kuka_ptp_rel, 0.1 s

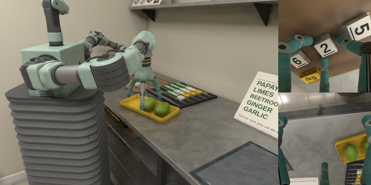R joints 100 31 -82 110 -120 122 129, 440 -110 188, 0 0 -100, 0 100 0, 142, tips 0 -82 147, 71 41 147, -71 41 147. L joints 31 104 -68 63 -81 75 -114, 187 781 29, 0 0 -100, 67 -74 0, 52, tips 0 34 146, 29 -17 146, -29 -17 146. Torso joints 343. Base. Camera 495 -906 523, -9 93 -36, 100 9 0

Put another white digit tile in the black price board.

L: GRIP(50.4)
L: SET_thumb({thumb_x 0.0, thumb_y -1.5, thumb_z 0.0})
L: SET_index({index_x -2.4, index_y 0.2, index_z -0.4})
L: SET_middle({middle_x 1.6, middle_y 1.1, middle_z 0.0})
